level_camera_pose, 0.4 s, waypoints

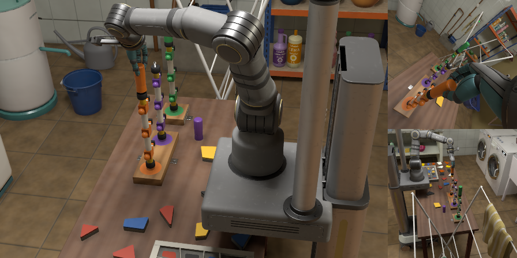R -178 695 1260, 0 100 0, 24 0 97, 21, tips 12 23 104, 21 56 105, 5 56 105. Base. Camera 1069, -3 58 81, 100 4 0
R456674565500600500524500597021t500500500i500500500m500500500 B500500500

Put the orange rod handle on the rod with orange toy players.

R455674565500600500593500537006t504532485i497483494m500484493
